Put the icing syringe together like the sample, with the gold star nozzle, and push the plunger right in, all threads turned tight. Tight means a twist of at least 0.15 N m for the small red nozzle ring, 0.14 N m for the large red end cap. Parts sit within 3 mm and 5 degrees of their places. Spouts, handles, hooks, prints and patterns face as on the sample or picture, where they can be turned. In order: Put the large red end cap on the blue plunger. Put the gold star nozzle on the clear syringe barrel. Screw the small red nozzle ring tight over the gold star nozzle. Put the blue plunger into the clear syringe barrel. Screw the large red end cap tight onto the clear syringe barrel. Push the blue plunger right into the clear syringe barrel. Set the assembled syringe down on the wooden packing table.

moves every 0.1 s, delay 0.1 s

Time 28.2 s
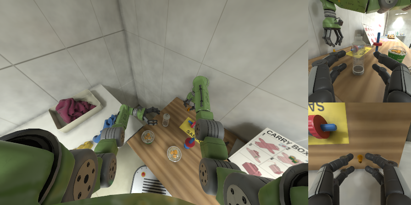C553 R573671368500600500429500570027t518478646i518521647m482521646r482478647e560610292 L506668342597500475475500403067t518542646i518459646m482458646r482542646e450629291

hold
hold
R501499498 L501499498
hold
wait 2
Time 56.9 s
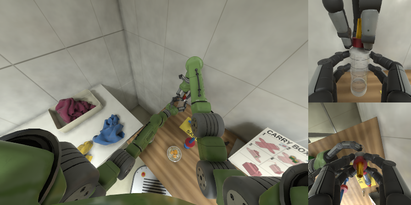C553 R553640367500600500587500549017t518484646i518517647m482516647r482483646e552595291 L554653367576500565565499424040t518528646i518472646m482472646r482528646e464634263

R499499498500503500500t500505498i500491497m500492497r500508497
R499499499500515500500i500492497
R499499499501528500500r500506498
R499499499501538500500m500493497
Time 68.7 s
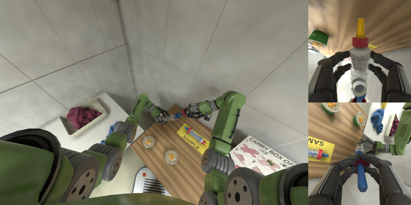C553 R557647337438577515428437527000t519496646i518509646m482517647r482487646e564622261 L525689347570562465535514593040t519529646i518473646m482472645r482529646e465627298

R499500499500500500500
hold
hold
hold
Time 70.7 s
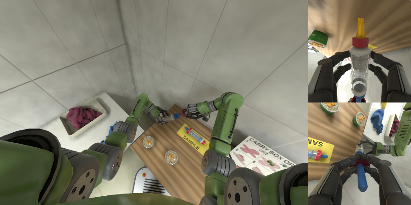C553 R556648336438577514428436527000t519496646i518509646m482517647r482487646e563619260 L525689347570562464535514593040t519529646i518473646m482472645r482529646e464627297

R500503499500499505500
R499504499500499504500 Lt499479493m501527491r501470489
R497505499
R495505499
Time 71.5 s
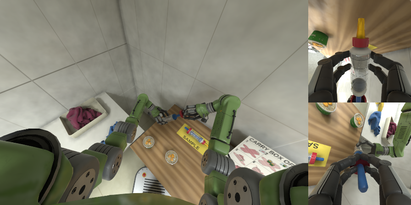C553 R554652337433573513431432526000t519496646i518509646m482517646r482488646e563621260 L525690347570562464535514593040t518529646i518473646m482472646r482528646e464627297

R493508500
R494507499i500497499
R495504499
hold
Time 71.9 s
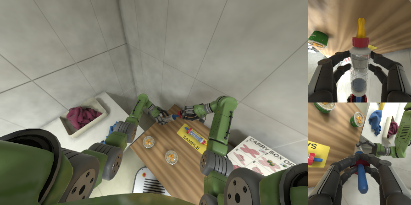C553 R552655337433573513431432526000t519496646i518509646m482518646r482488646e562623259 L524690347570562464535514593040t518529646i518473646m482472646r482528646e464627297

hold
hold
R500499498t500499499i500500499m500497499r500501499
R503496497500499500500t500485501i500512501m500506500r500490501
R505495499504495499500t500476501i500526501m500517500r500479501
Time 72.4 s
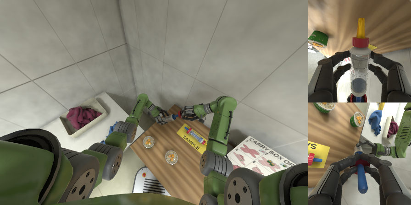C553 R552655337433573513431432526000t519494646i518509646m482518646r482487646e562623259 L525690347570562464535514593040t518529646i518473646m482472646r482528646e464627297

R505495501509490497500t500472501i500528501m500520501r500476501
R505497503514484495500t500479499r500483500
R503499504518479495500t500489499m500507500
R502499504521477495500
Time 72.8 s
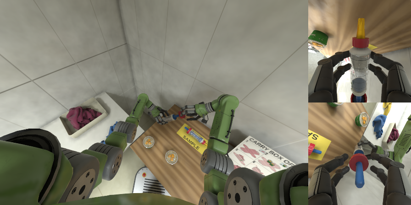C553 R555653338434574513426433504058t519464647i518537647m482536647r482464647e563623261 L525689347570562464535514593040t518529646i518473646m482472646r482528646e464627297

R500500504521477494500i500501500
R500499503520476494500i500499500
R499498503520476494500
R498497503520476495500
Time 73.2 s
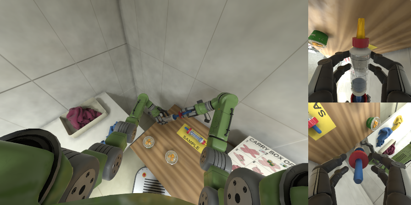C553 R555654340436575512427445459061t519462646i518538647m482538647r482462647e564625263 L525689347570562464535514593040t518529646i518473646m482472646r482528646e464627297

R498497502520476495500 L499499499
R498498501520476495500
R499499500520476495500e500501502 Le500500502
R499499499520476496500
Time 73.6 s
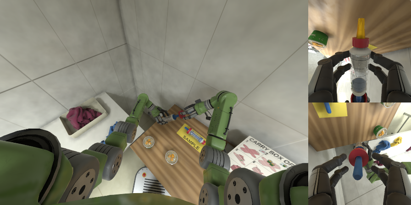C553 R554653341437577512445467423060t519462646i518538647m482538647r482462647e564626265 L525690347570562464535514593040t518529646i518473646m482472646r482528646e464627297

R499499498519477496500
R500499498516481497500
R499500499512486498500
R496503500507492499500
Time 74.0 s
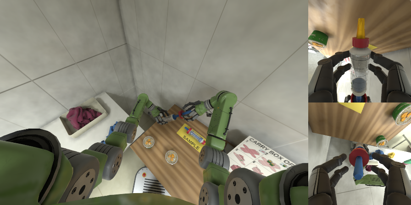C553 R555653341437577512470491405060t519462646i518538647m482538647r482462647e564627265 L525690347570562464535514593040t518529646i518473646m482472646r482528646e464627297

R492507500t500503500i500497500m500497500r500503500
R491509500t500508500i500491500m500492500r500508500
R492509500t500503500i500496499m500496500r500504500
R495505500t500512498i500482496m500482496r500517496 Li500528490r500470488
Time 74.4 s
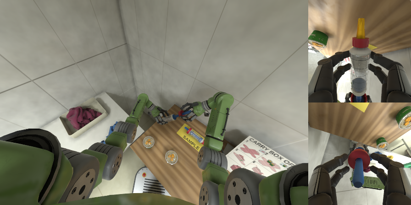C553 R552656342437577512475495403051t519467646i518533647m482533647r482466647e563630265 L525690347570562464535514593040t518529646i518473646m482472646r482528646e464627297

Rt500504500i500496500m500496500r500504500
R499499499i500494500m500496500r500504500
R498500499t500514497i500478494m500482495r500519495
R494505499t500525491i500463485m500466486r500534486
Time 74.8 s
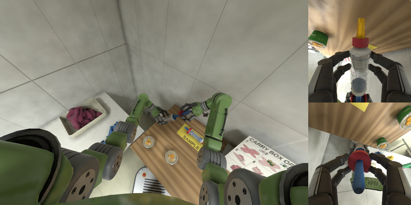C553 R551657342437577512475495403045t519469647i518530647m482527646r482471646e563631265 L525690347570562464535514593040t518528646i518472646m482472646r482528646e464627297

R490511500t500528489i500460482m500464483r500538483
R486516501t499526490i500462484m500467486r500535485
R484518502t499525491i500464485m500469487r500532487
R483518501t499524492i500464486m500470488r500531488
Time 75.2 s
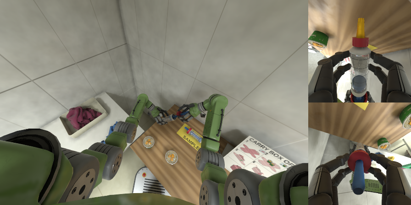C553 R548662343437577512475495403043t519470646i518529646m482525645r482473645e562633265 L524690347570562464535515593040t518528646i518472646m482472646r482528646e464627297

R484518501i500465486
R487515501
R490511500
R493507499
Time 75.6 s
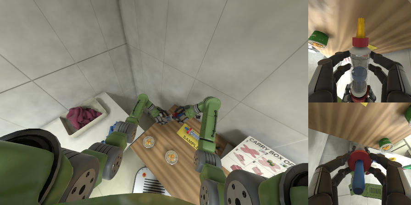C553 R543668344437577512475495403043t519470646i518529646m482526645r482473645e560636264 L524690347570562464535515593040t518528646i518472646m482472646r482528646e464627297

hold
hold
Rt499523492m500471488r500530488
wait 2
R497500499
R495499499500500499500
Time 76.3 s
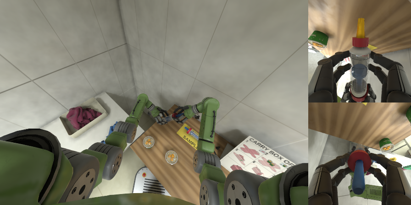C553 R542669344437577512475495403043t519470646i518529646m482526645r482473645e560636263 L524690347570562464535514593040t518528646i518472646m482472646r482528646e464627297

R494499499t499524492i500464485m500470488r500531488
hold
R496500499
hold
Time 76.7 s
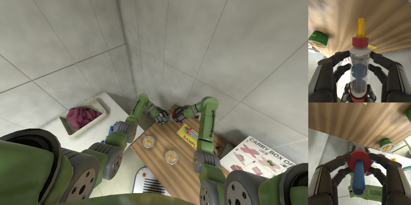C553 R541668344438578512475495403043t519470646i518529646m482525645r482473645e559636263 L524690347570562464535514593040t518528646i518472646m482472646r482528646e464627297

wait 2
R499499498
R499498497
R500497498
R500497498 Lt501478492i500529489m500528491
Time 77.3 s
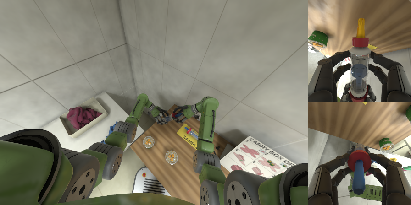C553 R541668344438578512475495403043t519470646i518529646m482525645r482473645e559636263 L524690347570562464535514593040t518528646i518472646m482472646r482528646e464627297

R500498499500500500500
hold
hold
hold
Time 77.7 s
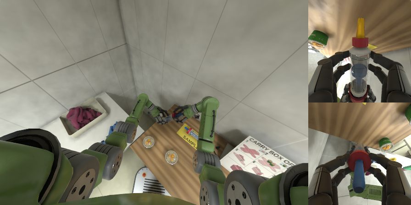C553 R541667344438577512475495403043t519470646i518529646m482525645r482473645e559636263 L525689347570562464535514593040t519528646i518472646m482472646r482528646e464627297

R498500499
R497502499502498500500i501464485m501471489r501531488
R497503499511486498500
R496503499521473496500
R496504498527466495500
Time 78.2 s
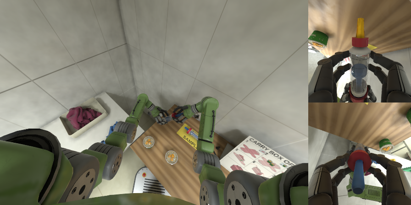C553 R541668344438577512482501402043t519470646i518529646m482526645r482473645e559636263 L525690347570562464535514593040t519528646i518472646m482472646r482528646e464627297

R496504498528465495500 Li500531488m500529490r500470488
R496504498528465495500i501465486m501470489r501531489
R496504498527467495500i501465486m501471489r501531489
R496504499518478497500i501465486m501471489r501531489
